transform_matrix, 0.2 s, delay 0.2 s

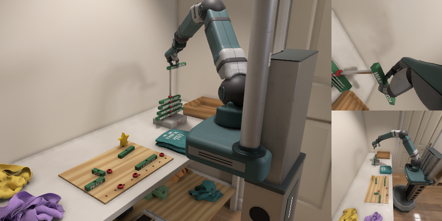R 627 -445 1095, 1 -52 -85, 100 -7 5, 7, tips 16 32 124, 16 62 125, 7 45 63. Base. Camera -283 837 1371, 57 -75 -33, -80 -61 0
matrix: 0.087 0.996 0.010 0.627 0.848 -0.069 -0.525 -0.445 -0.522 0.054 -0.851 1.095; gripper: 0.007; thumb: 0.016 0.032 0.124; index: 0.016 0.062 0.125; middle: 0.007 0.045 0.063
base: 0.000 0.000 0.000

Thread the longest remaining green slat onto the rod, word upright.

matrix: 0.086 0.996 0.011 0.627 0.848 -0.068 -0.526 -0.446 -0.523 0.055 -0.851 1.081; gripper: 0.000; thumb: 0.016 0.042 0.121; index: 0.017 0.052 0.122
